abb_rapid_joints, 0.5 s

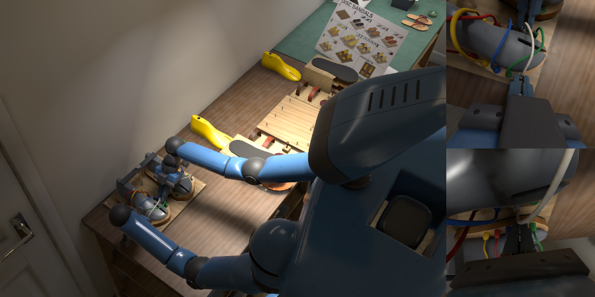R joints -12 48 44 28 -89 -83, 663 15 882, -3 48 -88, -100 -8 -1, 8. L joints 3 33 72 29 -100 -78, 633 139 882, 9 -47 -88, -99 -16 -1, 8. Torso joints 646. Base. Camera -119 680 2285, 40 -54 -75, -80 -60 0
T_ROB_R: MoveAbsJ [-11.8,47.8,44.5,28.3,-88.8,-82.5], vmax, fine, tool0;
T_ROB_R: g_MoveTo 7.7;
T_ROB_L: MoveAbsJ [3.0,32.7,72.1,28.7,-100.0,-77.6], vmax, fine, tool0;
T_ROB_L: g_MoveTo 7.5;
Set_torso [645.9];
Set_base [0.0,0.0,0.0];

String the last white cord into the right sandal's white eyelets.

T_ROB_R: MoveAbsJ [-12.0,44.5,52.8,28.5,-92.4,-80.4], vmax, fine, tool0;
T_ROB_R: g_MoveTo 16.2;
T_ROB_L: MoveAbsJ [2.9,31.5,76.3,29.5,-102.4,-76.1], vmax, fine, tool0;
T_ROB_L: g_MoveTo 16.0;
Set_torso [643.2];
